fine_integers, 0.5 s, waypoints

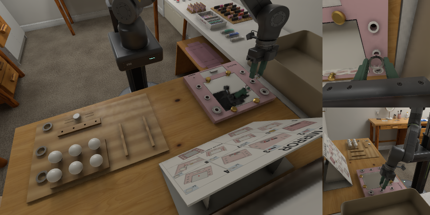R 519 440 76, 27 0 -96, -1 100 0, 36. Base. Camera 858 -136 553, -56 19 -81, 36 93 -3
51912,44016,7632,-103,28631,-15,3577,0,0,0

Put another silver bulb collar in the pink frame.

51840,44235,7345,-123,28625,36,2611,12,-21,-1
